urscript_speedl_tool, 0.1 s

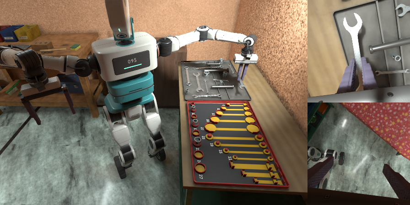R -444 529 597, 0 100 0, -90 0 -43, 128. L 544 705 1099, 0 100 0, -99 0 15, 14. Base. Camera 787, -3 63 78, 100 5 0

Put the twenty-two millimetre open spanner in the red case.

speedl(in_tool([0.000, 0.000, 0.000, 0.00, 0.00, 0.00]), a=5) # right
rq_move(0) # right
speedl(in_tool([0.259, 0.036, -0.043, -0.07, -0.01, 1.13]), a=5) # left
rq_move(255) # left
set_base([0.000, 0.000, 0.00])
